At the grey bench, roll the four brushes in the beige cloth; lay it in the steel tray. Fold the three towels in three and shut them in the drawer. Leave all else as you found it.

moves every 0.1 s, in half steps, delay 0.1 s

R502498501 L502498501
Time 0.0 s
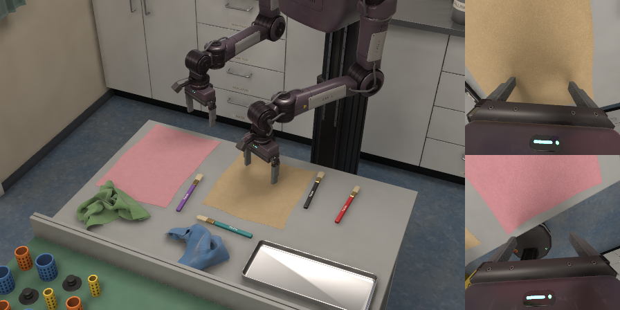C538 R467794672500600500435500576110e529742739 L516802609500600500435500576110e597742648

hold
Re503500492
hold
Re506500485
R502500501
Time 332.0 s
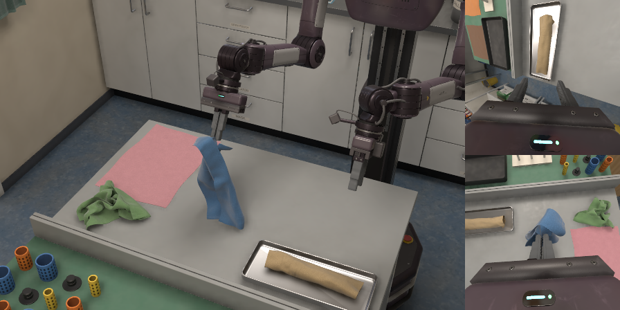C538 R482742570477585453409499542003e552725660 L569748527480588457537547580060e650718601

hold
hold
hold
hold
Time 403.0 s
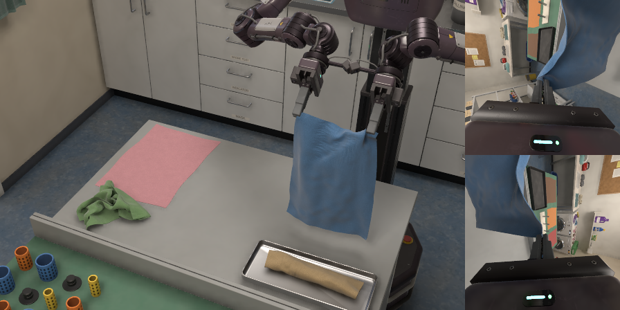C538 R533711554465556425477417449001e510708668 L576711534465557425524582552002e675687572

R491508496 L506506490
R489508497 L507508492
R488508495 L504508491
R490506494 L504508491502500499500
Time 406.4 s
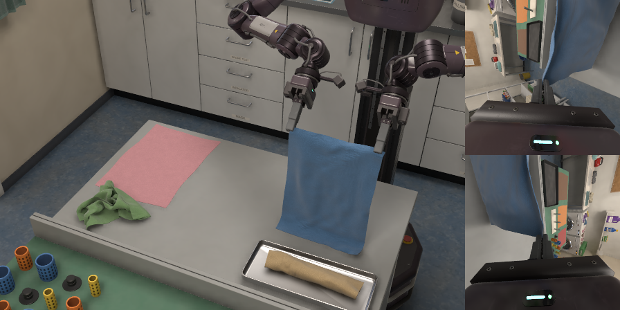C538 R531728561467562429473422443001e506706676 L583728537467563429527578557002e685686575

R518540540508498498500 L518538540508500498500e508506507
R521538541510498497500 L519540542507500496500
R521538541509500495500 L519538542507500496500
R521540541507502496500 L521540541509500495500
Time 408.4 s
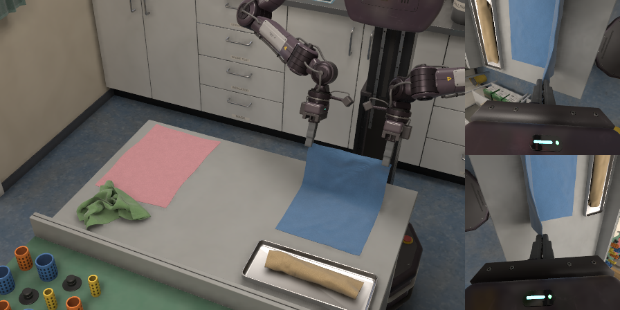C538 R551773604481590460462456419001e513712699 L603773580481590460538544581002e692701587

R517538539513500495500 L519536538512500493500
R511522524 L511522524507500496500
R505506509
hold
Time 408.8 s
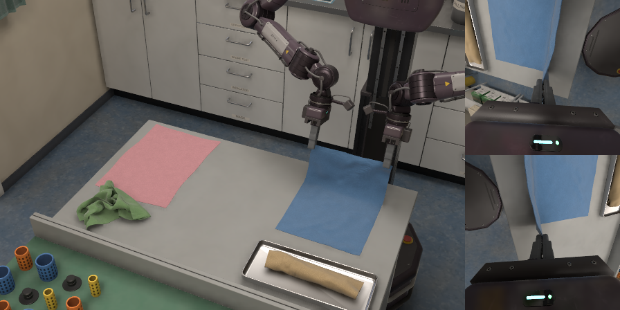C538 R554779610484593466461462416001e516713702 L605779586485593466539537584002e692703589

hold
hold
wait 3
L503500501
hold
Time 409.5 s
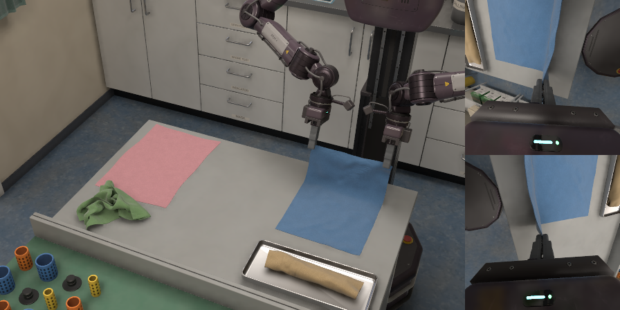C538 R554779610484593466461462416001e515713702 L605779586485593466539537584002e692703589

hold
hold
hold
R494502485507498496500 L495502487507500496500
R486504471514500492500 L486506471515500494500e466510492
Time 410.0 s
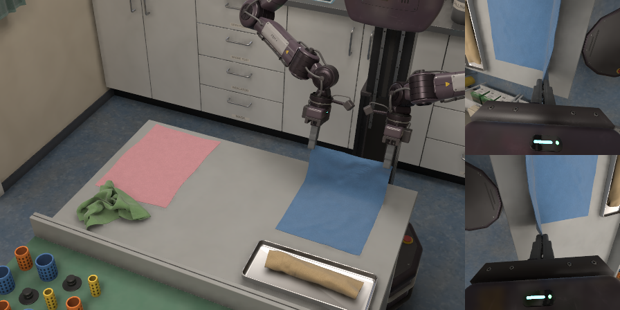C538 R554779609484593467461463416001e515713702 L606779585485593467540536584002e693703589

R483510470518502492500 L485508465517500493500
R485512469518500492500 L486510467517500493500
R486512471518500492500 L486510471518500492500
R487512473517500493500 L487510473516500491500
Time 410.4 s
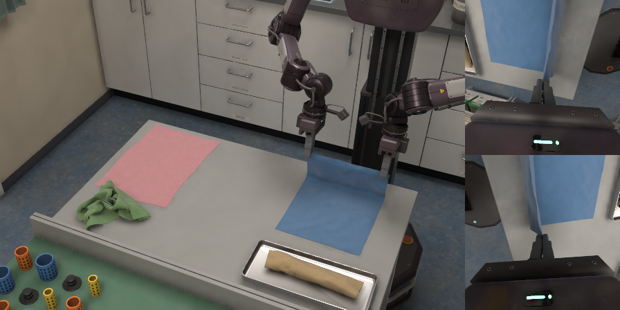C538 R550782602491597479459477412001e538726696 L602782578490597479541523588002e685705587

R488514475517500493500 L486514476516500491500
R486516476517500493500e559508433 L486516476517500493500
R488518475517500493500e541500438 L486518476517500493500e455490481
R489522476517500493500e520496441 L489522476517500493500e451484477
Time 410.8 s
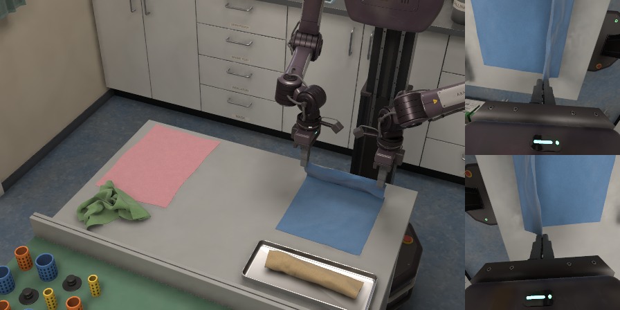C538 R547786596497600492458491410001e555730682 L599785572496600492542509590002e676705585

R487524477517500493500 L489524476516500491500e446486482
R487524477517500493500 L487524477516500491500
R487524477515500494500 L487524480517500493500
R488524479515500494500 L488526479515500494500
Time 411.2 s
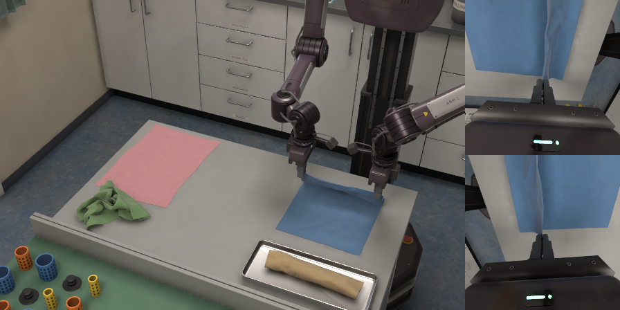C538 R545791590503600505458506409001e557729669 L596791566502600505542495591002e665703581

R488524482515500494500 L489526481515500494500
R489524481512500493500 L489526481514500492500
R490526483512500493500 L492526482512500493500
R491526484513500495500 L493526483510500494500
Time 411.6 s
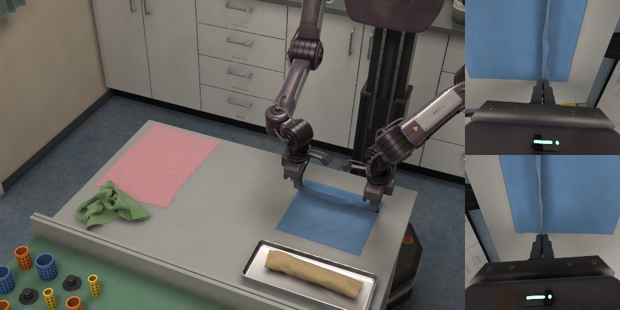C538 R542797585508598516459518411001e551724658 L594797561507598516542482589002e651701581

R494520490510500497500 L494520490507500496500
R495514496503500498500 L498514497505500497500
R499510498502500499500 L495506487500500500500e447488520
R499508498502500499500 L492504482497498502500e462496519
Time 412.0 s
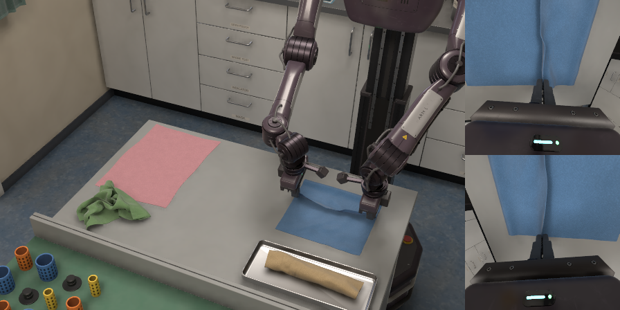C538 R541802583510597522460525412001e546719650 L592802558510597521541476588002e635698584

R498510497503500498500 L506512503503498498500e472500516
R499506498 L515510519507500496500e483500510
Le493498504
hold
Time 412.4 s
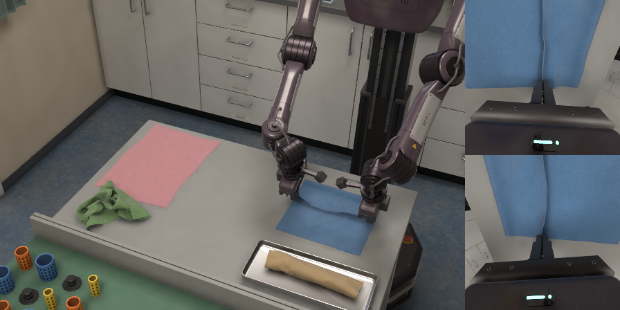C538 R540804582511596524460527412001e545717646 L592804557511597524541474588002e630698587

hold
hold
hold
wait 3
R502496503
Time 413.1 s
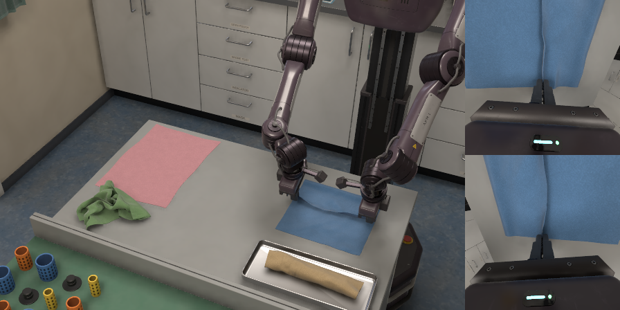C538 R540804582511596524460526412001e545717646 L592804557511597523541474588002e630698587

hold
hold
R502496503500500500514 L504496507500500500513
hold
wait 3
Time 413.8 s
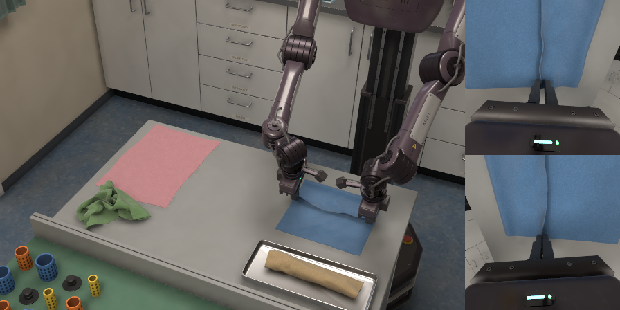C538 R540804582511596524460526412005e545717647 L591804557511597524541474588015e630698587

hold
L505496504
hold
hold
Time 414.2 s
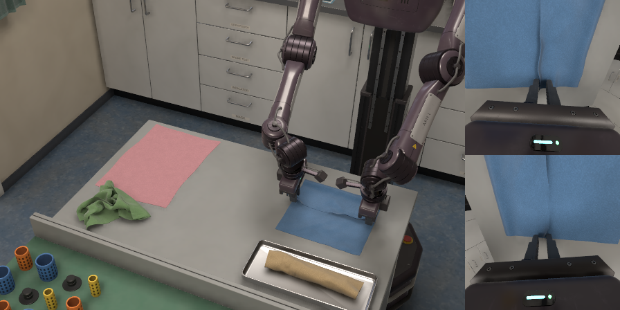C538 R540804582511596524460526412015e545717647 L592804557511597524540474588015e630698587

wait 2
R497500499495500503500 L502494495492500502500
R495500496490500506500 L502494495489500504500
R496500493486500508500 L503496501490500506500
R500498491485502506500 L500496500490500506500
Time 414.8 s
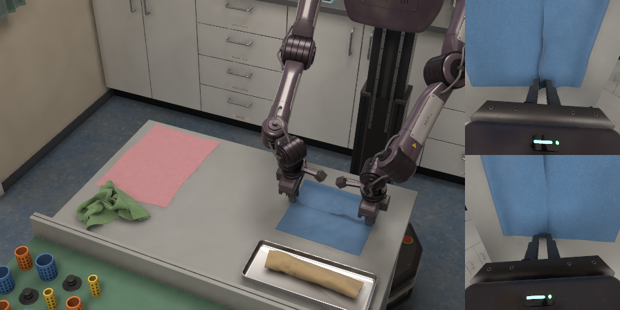C538 R539804581509597520459522411015e545718649 L591804556509598519541479589015e635701587

R495498491487500505500 L499496494488500507500
R493498488487500505500 L495498491488500507500
R495498487487500505500 L494498490487500505500
R494496490488500507500 L496496489487500505500
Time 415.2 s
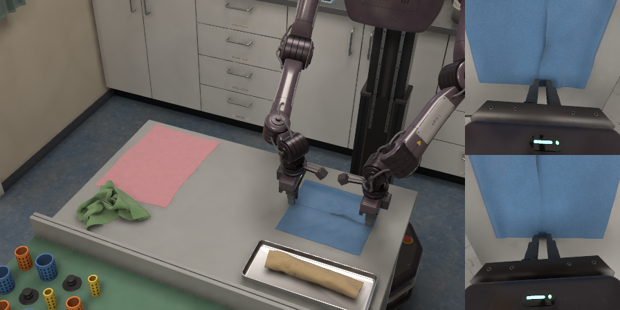C538 R538804578505599510458511410015e543720653 L590804554505599511542488590015e645705587

R496496493 L499496494
hold
hold
hold
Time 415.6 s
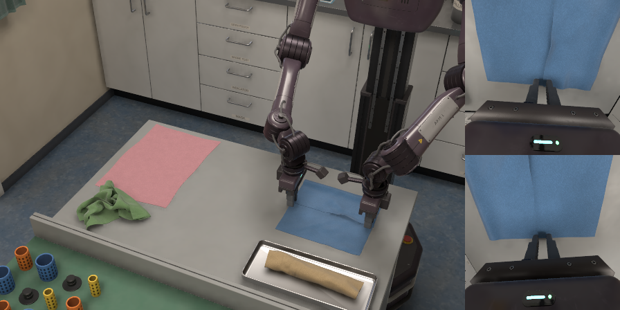C538 R537804576502600505458505409015e542721655 L590804552502600505542494591015e648707587

hold
hold
L500496504
hold
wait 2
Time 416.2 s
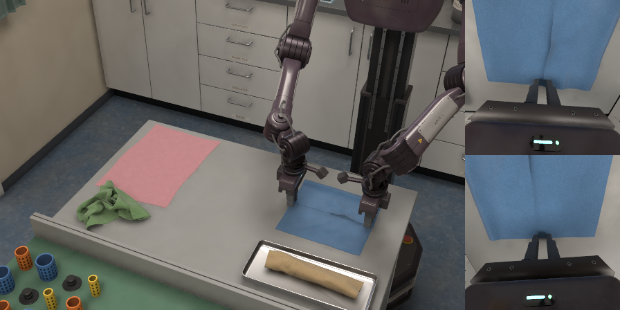C538 R537804576502600505458505409015e542721655 L589803553502600505542494591015e648707587

R501482497494512501505 L498484497493488504505
R498466492489524504507 L497468490488476507508e528502493
R499466494489530504500 L498468492490472506500e525502495
R500474496490530503500 L497476495491470505500
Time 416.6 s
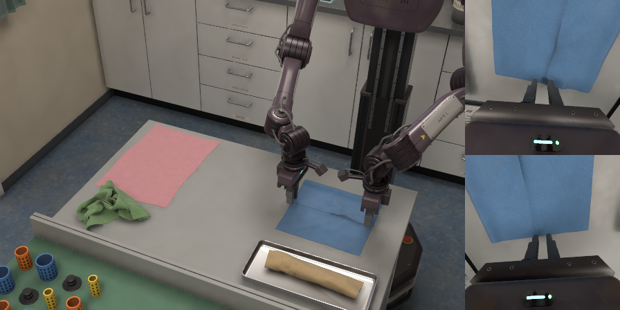C538 R537799575500600499447500415015e543723658 L589799551499600499531501595023e652707587

R500480496494530501500 L498482497496470505500
R498482497496532500500 L498484497497468504500
R501486497497532499500 L499486498499468503500
R501486497497532499500 L499486498499468503500
